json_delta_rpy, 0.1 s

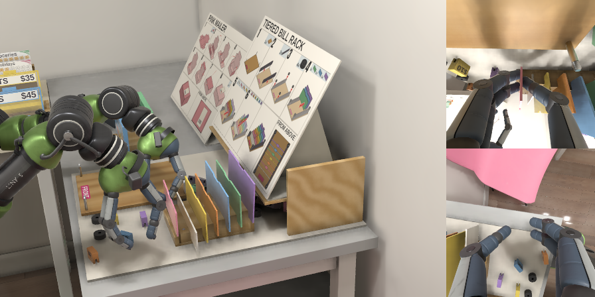R 463 -341 94, 6 -25 -97, -97 -23 -1, 31, tips 0 -25 145, 12 23 146, -12 23 146. L 556 -125 46, -6 -61 -79, 99 -12 2, 0, tips 0 8 145, 12 -7 145, -12 -5 145. Base. Camera 352 -1324 691, 25 88 -41, 95 -29 -5

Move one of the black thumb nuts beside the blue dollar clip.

{"right": {"grip": 0.25}, "left": {"position": {"x": -0.5, "y": 0.2, "z": -1.2}}}
